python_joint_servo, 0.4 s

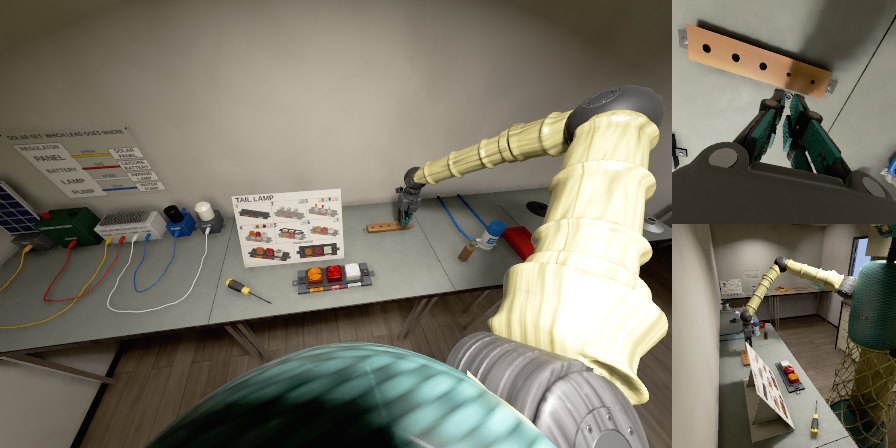R joints 125 57 15 96 -71 -46 -147, 675 -583 84, 1 -1 -100, -24 -97 1, 10. Torso joints 808. Base. Head -22 46. Camera 123 -34 807, 64 -26 -72, -37 -93 0
arm.servo_j([2.178, 1.003, 0.263, 1.668, -1.248, -0.797, -2.574])
arm.gripper.move(0.010)
torso.move(0.808)
base.move(0.000, 0.000, 0.000)
head.move(-0.383, 0.804)

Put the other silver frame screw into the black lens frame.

arm.servo_j([2.204, 0.905, 0.248, 1.832, -1.312, -0.739, -2.345])
arm.gripper.move(0.007)
torso.move(0.807)
base.move(0.000, 0.000, -0.001)
head.move(-0.382, 0.804)
